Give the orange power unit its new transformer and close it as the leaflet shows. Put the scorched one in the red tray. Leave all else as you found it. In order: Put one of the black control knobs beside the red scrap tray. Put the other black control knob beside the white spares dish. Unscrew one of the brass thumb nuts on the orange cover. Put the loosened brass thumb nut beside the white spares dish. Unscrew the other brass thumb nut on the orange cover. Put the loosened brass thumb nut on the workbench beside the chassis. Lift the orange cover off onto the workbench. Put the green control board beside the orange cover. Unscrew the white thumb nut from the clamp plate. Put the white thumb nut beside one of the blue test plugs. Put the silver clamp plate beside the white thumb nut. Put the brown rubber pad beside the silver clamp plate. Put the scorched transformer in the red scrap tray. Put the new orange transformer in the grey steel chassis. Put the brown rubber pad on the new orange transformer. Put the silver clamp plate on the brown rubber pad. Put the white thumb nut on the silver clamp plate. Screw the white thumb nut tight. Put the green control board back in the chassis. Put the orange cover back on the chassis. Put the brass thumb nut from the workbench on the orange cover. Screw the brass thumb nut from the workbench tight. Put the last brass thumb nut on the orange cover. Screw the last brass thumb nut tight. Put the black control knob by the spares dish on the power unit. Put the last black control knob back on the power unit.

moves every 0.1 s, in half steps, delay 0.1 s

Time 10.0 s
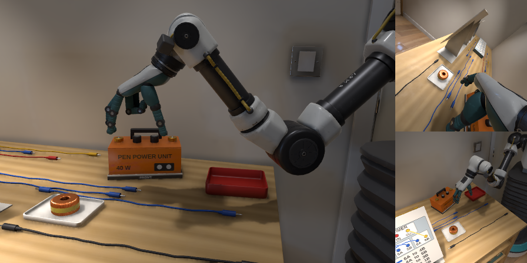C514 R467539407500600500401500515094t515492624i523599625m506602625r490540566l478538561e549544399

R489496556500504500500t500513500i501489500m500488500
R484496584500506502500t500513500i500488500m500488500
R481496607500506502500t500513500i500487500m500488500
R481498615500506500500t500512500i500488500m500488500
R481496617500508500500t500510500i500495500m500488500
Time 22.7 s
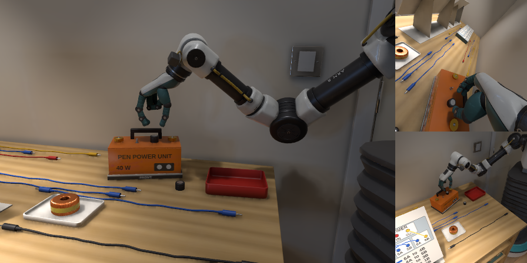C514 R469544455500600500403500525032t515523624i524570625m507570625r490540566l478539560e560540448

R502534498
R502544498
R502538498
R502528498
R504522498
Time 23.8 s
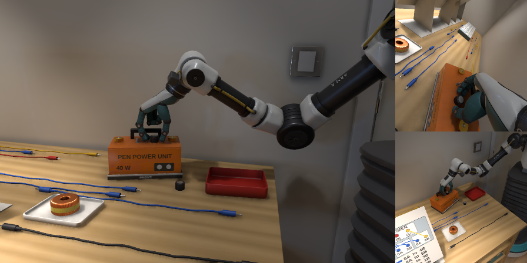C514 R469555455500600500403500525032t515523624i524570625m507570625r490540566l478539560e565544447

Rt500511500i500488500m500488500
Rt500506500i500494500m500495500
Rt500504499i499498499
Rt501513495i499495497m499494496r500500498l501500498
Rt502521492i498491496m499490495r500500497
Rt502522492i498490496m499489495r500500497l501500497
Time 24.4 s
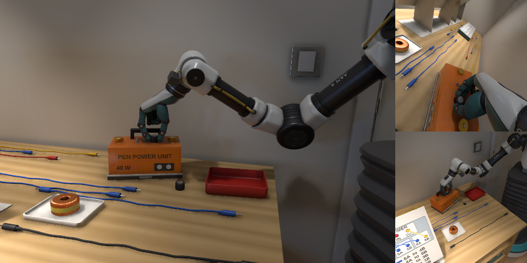C514 R469555455500600500403500525017t515530625i524561625m507563626r490540565l479539559e564543447

Rt502522492i498489496m499489495r500500497
Rr500500497l501500498
Rr500500497l500500498
Ri498489497r500500497l500500498
hold
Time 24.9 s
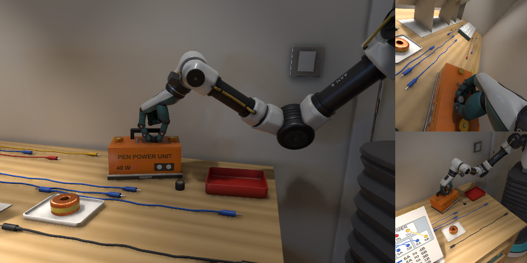C514 R469555454500600500403500525015t516531624i524560625m506562625r490540561l479539555e565544447

Rt501521493r500501497l500501498
hold
Rt501515495i499493497m500492497l500501498
R504494500r500501499
Rl500501499
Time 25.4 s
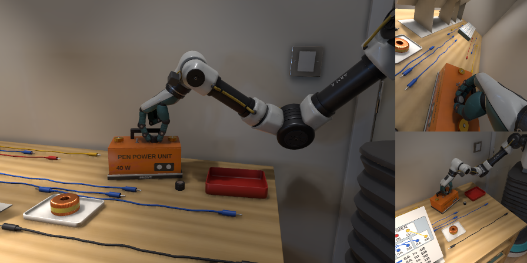C514 R469555454500600500403500525016t515530624i524560625m506562625r490541557l478541552e565544447

Rr500501499l500501499
Rt500517494i498491497m500491496r499501499
Rr499502499
Rt501519494i498490497m500490496
R502488500t501521492i498489496m500489495r500501500
R502480500t501521493
R502470500
R504464498
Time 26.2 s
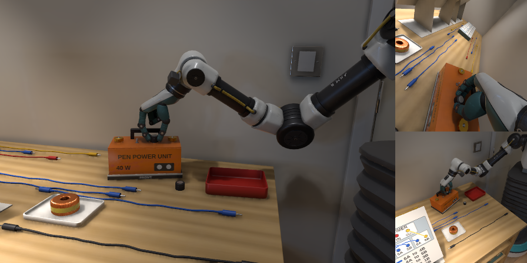C514 R469554455500600500403500525016t515531624i523560625m506562625r490543556l478542551e564543448

R502472498
R502484498
hold
hold
hold
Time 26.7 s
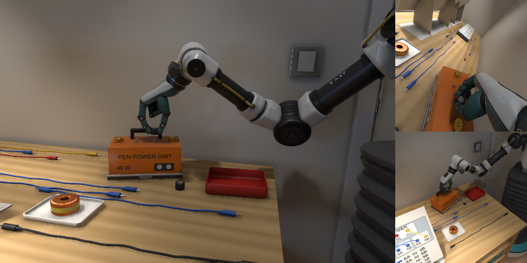C514 R470550455500600500403500525016t515531624i523560625m506562625r490543556l478542551e563542448

R500494484500494500500t501520493i499491497m499490496
R495496468500486500500t501517495i499492498
R488500438500470500500t501515496i499493498m500492497
R484504410500458500500t501514496
R479510386500446500500t501513496i499494498
R477514377500440500500i499495498m500493497
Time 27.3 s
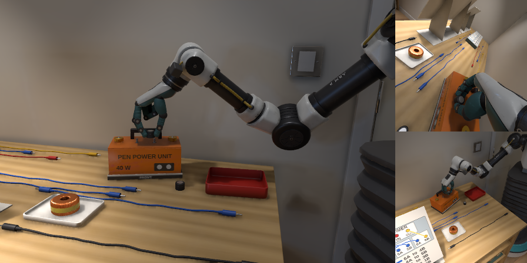C514 R467550445500600500400500508016t514530624i524560625m506563625r490543556l478542551e560543442

R475522373500436500500t501512496
R475526375500438500500t501512497
R477532377498438500500i499495499
R477534377498438500500t501511497
R477538379500436502500
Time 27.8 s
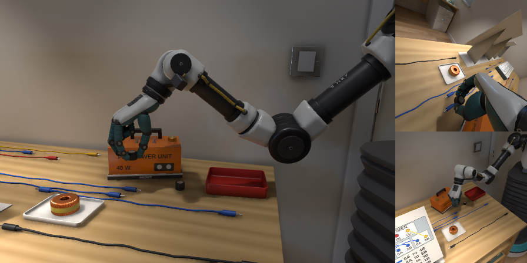C514 R461557415501600500409501458016t514530624i524560625m507563625r490543556l478542551e552545422

R477540381500438502500t502511497
R481544388500440502500
R484544402500446500500
R488542432500460500500
R493536460498476502500
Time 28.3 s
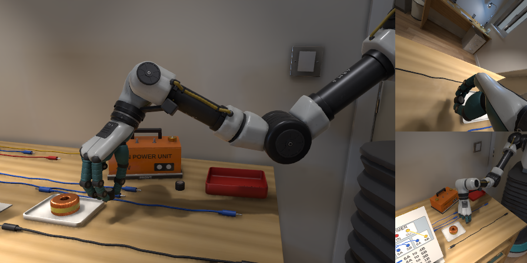C514 R456568387501600500442501419017t515530624i524560626m507562625r490543556l478542551e544539404

R500532484498488502500
R502528494
R504526500
R502522498
R502512498
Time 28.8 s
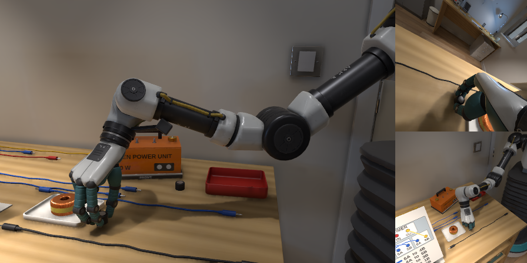C514 R455576382500600500452500413017t515530624i524560626m507562625r490543556l478542551e542537402

hold
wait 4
R504498500
hold
hold
hold
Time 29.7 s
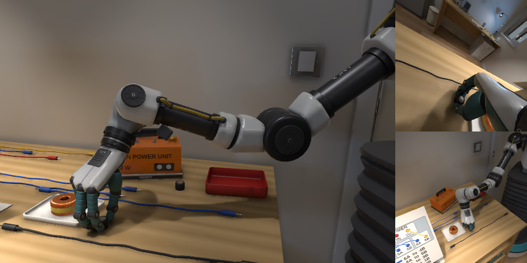C514 R455578382500600500451500413016t515530624i524560625m507562625r490543556l478542551e543538402

Rt501506499i499498499m500497499
Rt500499500i500499500m500499500
Rt500498500i500502500m500502500
Rt500496500i500504500m500504500
Rt500494500i500511500m500508500r500499502l500499501
Rt500493500i500511500r500500504l501497503
Rt500493500i500509500m500503500r500499504l500499504
Rt500495500r500497504l501499503
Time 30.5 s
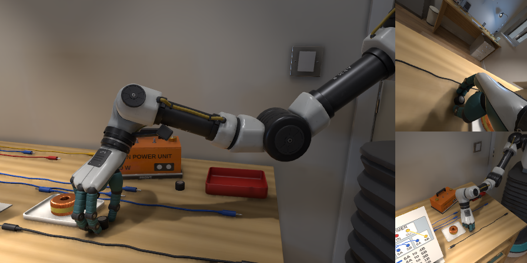C514 R455578382500600500451500413031t515523624i524569625m507570625r490543558l478540552e543538402

Rr500497504l500501504
Rt500499500i500502500r500499506l501499505
Rt500506500i500498500m499498500r500500504
Rt501511499i500495499m499496499r500501499l501500499
Rt501514498i499493499m500495498r500500497
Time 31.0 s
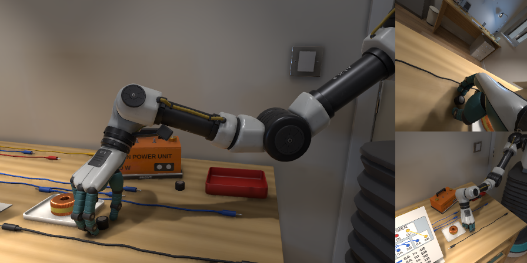C514 R455578382500600500451500413037t515520624i524574625m506570625r490540566l479539559e543538402

Rt501511498i499494499r500500497
Rt499494501i500501501m500504501r500500502l500500502
Rt499490502m500505502r500500502l500500502
Rr500500502
R502490498t500497500i501502500m500501500r500500501l500500501
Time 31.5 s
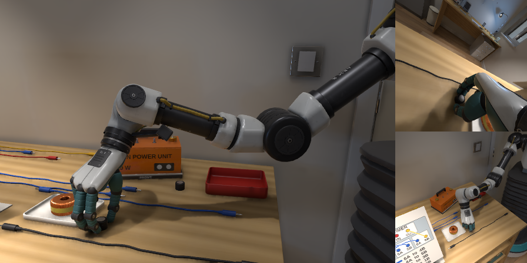C514 R455579382500600500451500413029t515526624i523569625m506570625r490540565l479540558e543538402

R502476498r500500501
R500464498
R502460500
R502468500
R502480500
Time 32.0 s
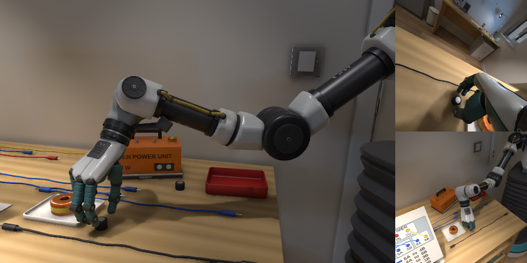C514 R455574382500600500451500413033t515523624i524571625m506571625r490540566l478539559e542537402

R502492498
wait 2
Ri499502501m500499500
Rt500492502i498510502m499492496
Rt500483502i496520502m499476477
Rt500472500i496528499m500476462
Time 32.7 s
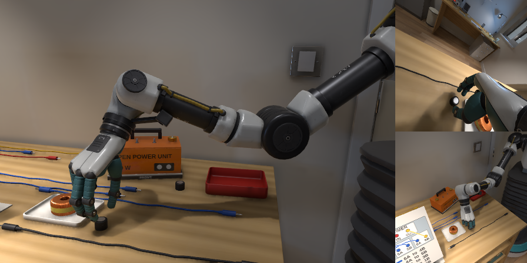C514 R455572382500600500451500413035t515521625i523574627m506568624r490540566l478539559e542536402

Rt501477498i495520497m502486462
Rt501484497i495513496m501498476
Rt500492498m500499489
Rm500499494
hold
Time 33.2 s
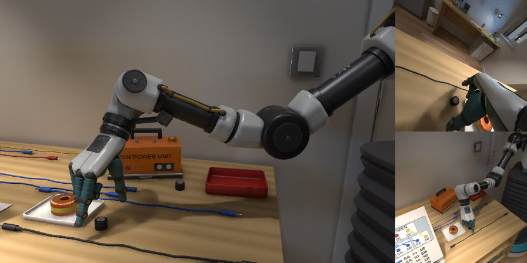C514 R455572382500600500451500413068t516490624i516600625m506545578r490540566l478539559e542537402

Rt500499500
R502490500500506500500t500511501i499489500
R502480500500514500500
R502462508502530500500t500514501i500490500
R501438522502552500500i500491499
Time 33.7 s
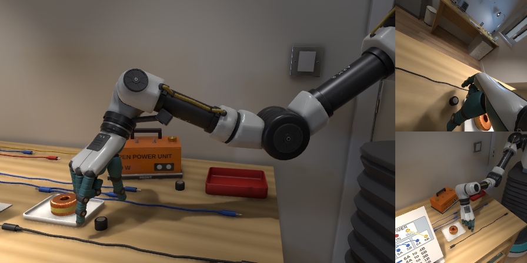C514 R455570382500600500448500415057t515495624i515591626m506544574r490540566l479539559e542537402

R495422546500572500500i500489500
R492422570500588500500t500503498i500489500
R490430592500594500500t500509499i500488500
R489442604500598500500t500511500i500495500
R487454610502598500500t500512500i500494500
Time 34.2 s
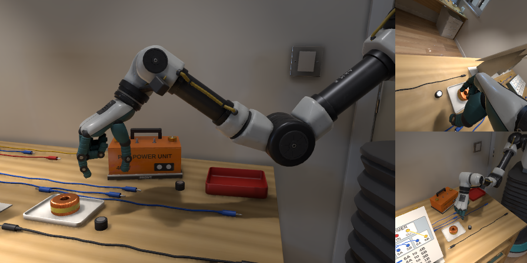C514 R453555395500600500409500459037t515508624i515576626m506544574r490540566l479539559e545540403

R487462614502598500500t500511500
R487470616502598500500t500499500
R485476618502598500500t500506499i501490498m500500499r500500499l500500499
R485480622502600498500t500504500i500499500m500500501r500500501l500499500
R485484622502600500500t500504500m500500501
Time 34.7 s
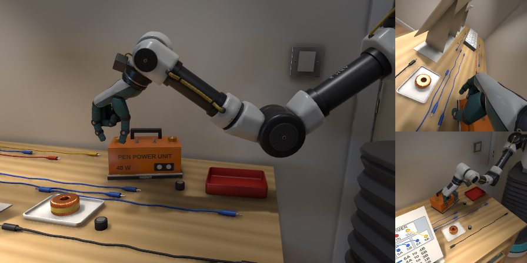C514 R449546423500600499408500539022t515519624i515568625m506543574r490540566l478539559e542536408

R487488614502594500500t500503500i500498500m500501500r500501500l501500500
R491492602502584500500t500501500i500501500m500501500r500500499l501500500
R494494580502566498500m499500500r500500499
R497496556502546498500m500499500r500499500
R499496532502528500500
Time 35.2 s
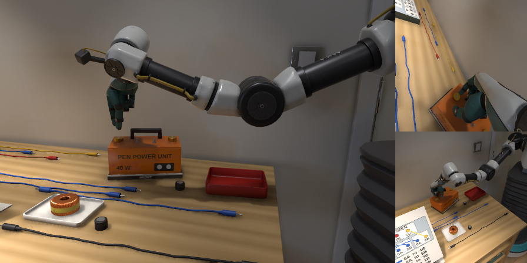C514 R445545450500600499458501591017t515524624i515569625m506544574r490540566l479539559e532520413

hold
hold
Rr500501500
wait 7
R502494498
hold
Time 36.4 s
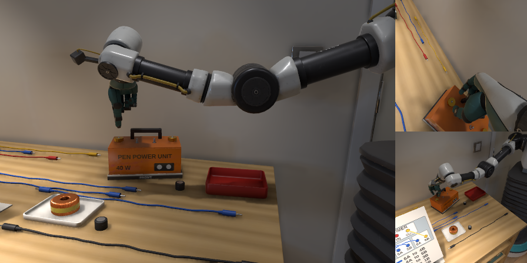C514 R445545454500600500470500595017t515524624i515569625m506543574r490540566l479539559e530515414

hold
R504496498
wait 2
R504516500
R504534500
R504544500
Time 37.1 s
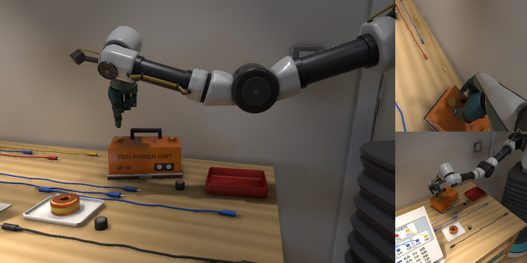C514 R445545454500600500470500595017t515524624i515569625m506543574r490540566l479539559e530516414

R502538500
R502532498
R504522498
R504510498
hold
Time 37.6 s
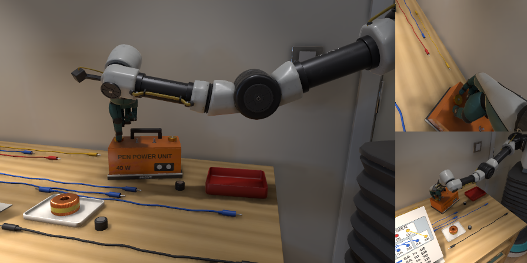C514 R445555454500600500470500595017t515524624i515569625m506543574r490540566l479539559e531519414

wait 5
R504494498
hold
hold
hold
R502496498500498500500t500511500i500489500
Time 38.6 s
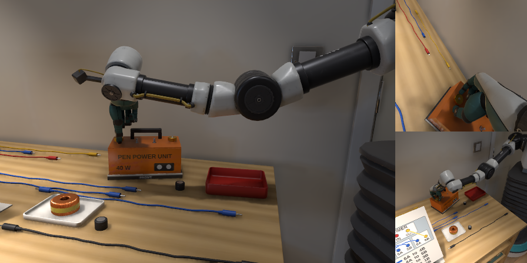C514 R445555454500600500470500595017t515524624i515569625m506543574r490540566l479539559e531519414

R502496498500496500500t500504499i500496499
R504496498500494500500t500510498i501489497m500500498r500500498l500501498
R504496498500494500500t502514495i503484494m500500497r500500497l500500497
R504494498500494500500t502516495i503482494m500500497r500500497l501500497
R504494498500488500500t501517495i503481494m500500497r500500497l501500498
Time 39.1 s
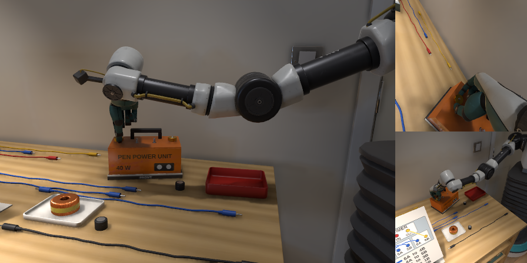C514 R445556454500600500466500594009t516530623i516565625m506543572r490540564l479539557e532520415

R504494498500460502500m500500497r500500497l501501498
R502494498500434502500m500500497r500500497l500500498
R504494498500444502500m500500497r500500497l500500498
R502494498500474500500
Rm500500497r500501497l500501498
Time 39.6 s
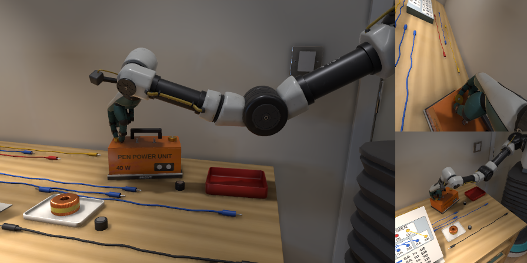C514 R445556454500600500437500577009t516531624i516566625m507543567r490540559l479539554e537528419

R502494496
hold
R504494498500480500500m500501498r499501499l500501499
R504494498500444500500
R504494498500410500500
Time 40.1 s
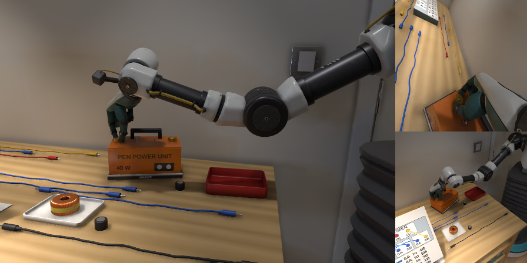C514 R445556454500600500430500571009t515531624i516566625m507544564r490542557l479541552e538529420

R502496498500390500500t502515495i503482494m500501499r500501499
R502494498498386500500
R502494498498388502500
R502494498498396502500
R502494496498416502500
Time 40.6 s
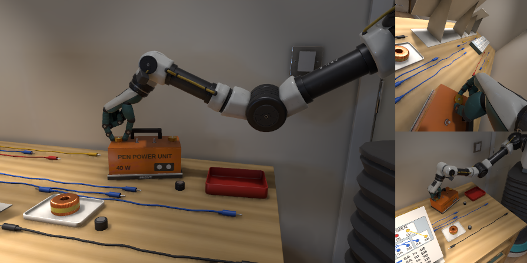C514 R445556455501600501400501490010t515530624i516565625m507545562r490542556l478541551e542529435

R502494496498430500500i501483495
R502494496500440500500
R504494496500448502500
R504494496500468502500
hold
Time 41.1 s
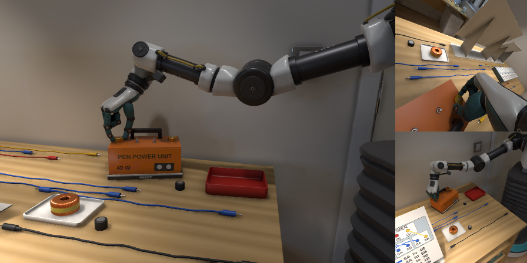C514 R445556454500600500420500441010t516529624i515564625m507545562r490542556l478541551e535514438

hold
hold
R504494498500502500500t501511497i502490497
R506494498500508500500t500503499i500498499
R504494498500528500500t500498500i500502500
R504496496500550500500t500498500i500502500
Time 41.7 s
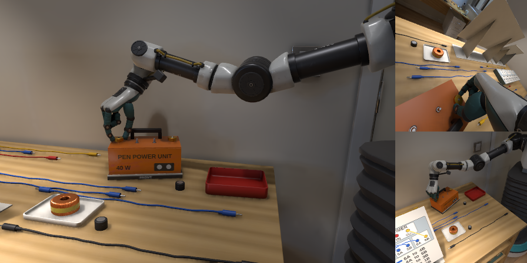C514 R445555454500600500419500442012t516528624i515565625m507545562r490542556l478541551e534512438

R504496496500564500500
R506498496500578500500
R504496498500592500500
R502498498500604500500
R502496498500612500500
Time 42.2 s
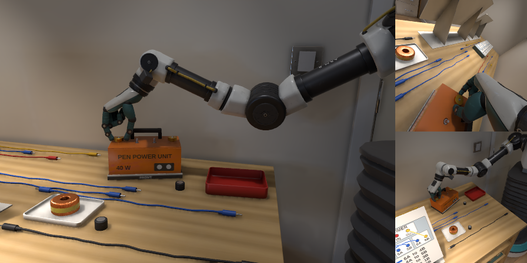C514 R445555454500600500400500500015t516526624i515567625m507545562r490542556l478541551e542528436

R502496496502616500500
R502496496502620500500
R502496496502612498500
R504496498502600498500
R506496500502588498500
